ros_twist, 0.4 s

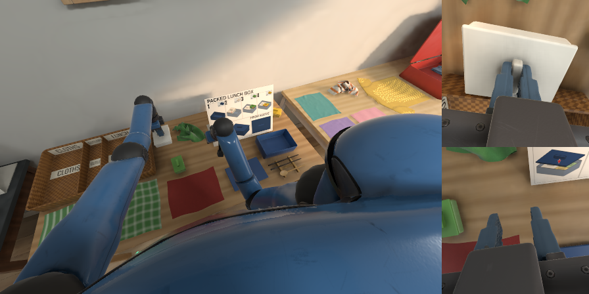R 509 -134 947, 43 8 -90, 3 -100 -7, 39. L 710 125 873, 0 0 -100, -100 1 0, 12. Base. Camera 95 -24 1572, 49 -18 -85, -35 -94 0

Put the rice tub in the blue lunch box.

right_twist: {linear: {x: -0.001, y: -0.001, z: 0.025}, angular: {x: 0.00, y: 0.00, z: 0.00}}
right_gripper: {position: 0.039}
left_twist: {linear: {x: 0.000, y: 0.001, z: 0.025}, angular: {x: 0.00, y: 0.00, z: 0.00}}
left_gripper: {position: 0.000}
cmd_vel: {linear: {x: 0.000, y: 0.000}, angular: {z: 0.000}}
